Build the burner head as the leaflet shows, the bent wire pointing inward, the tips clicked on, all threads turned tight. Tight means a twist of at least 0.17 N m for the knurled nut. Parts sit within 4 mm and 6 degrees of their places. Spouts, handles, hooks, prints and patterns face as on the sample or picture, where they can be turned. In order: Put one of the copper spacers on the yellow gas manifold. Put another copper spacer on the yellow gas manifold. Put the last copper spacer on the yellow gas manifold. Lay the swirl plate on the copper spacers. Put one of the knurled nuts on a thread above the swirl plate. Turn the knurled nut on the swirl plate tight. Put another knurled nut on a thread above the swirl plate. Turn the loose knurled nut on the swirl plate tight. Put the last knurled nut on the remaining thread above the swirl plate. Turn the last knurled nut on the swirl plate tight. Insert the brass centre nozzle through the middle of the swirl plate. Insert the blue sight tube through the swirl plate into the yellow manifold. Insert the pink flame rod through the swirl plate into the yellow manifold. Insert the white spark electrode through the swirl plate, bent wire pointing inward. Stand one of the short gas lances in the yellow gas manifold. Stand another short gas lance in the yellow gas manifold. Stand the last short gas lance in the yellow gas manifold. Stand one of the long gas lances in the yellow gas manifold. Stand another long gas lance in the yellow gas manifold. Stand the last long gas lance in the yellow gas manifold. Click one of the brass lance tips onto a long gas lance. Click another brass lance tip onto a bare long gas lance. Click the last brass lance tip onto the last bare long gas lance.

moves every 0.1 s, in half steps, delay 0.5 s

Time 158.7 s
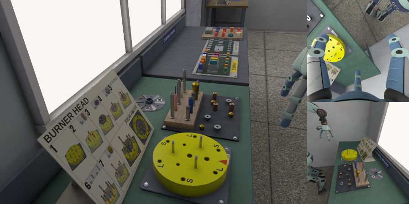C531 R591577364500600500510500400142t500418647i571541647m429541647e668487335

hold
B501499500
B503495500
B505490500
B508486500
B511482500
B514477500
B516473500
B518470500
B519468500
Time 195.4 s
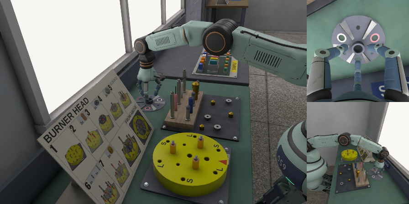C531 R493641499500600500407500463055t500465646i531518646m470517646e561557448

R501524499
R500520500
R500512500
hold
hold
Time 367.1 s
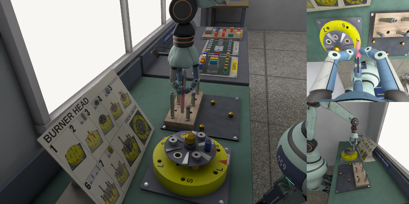C531 R526592413500600501576499564008t500489645i511506645m490506646e604492397

hold
hold
R500504500499500501500
R501510499497500500500
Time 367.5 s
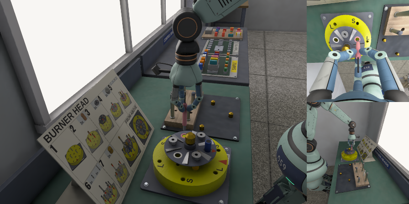C531 R526600403500600500577499564008t500489645i511506645m490506646e602493396

R501514499t501515492i479491487m519486486
R500516500
R500518500
R500520500t501515492m518487487
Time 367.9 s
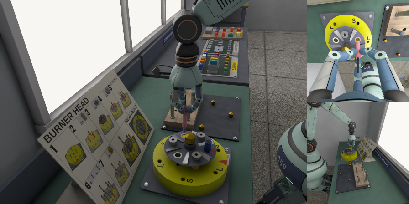C531 R526600403500600500577500564008t500489645i511506646m490506646e602493396

R500526500
R500530500t501514492i480492488
R500530500
R500530500t501514492m517487487
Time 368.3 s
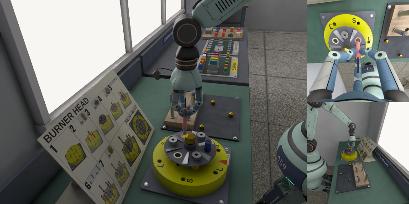C531 R526604403500600499577500564008t500488646i511506646m490506646e600493397

R500532500t501514492
R500532500t501514492
R500528500t501514492m518487487
R500526500
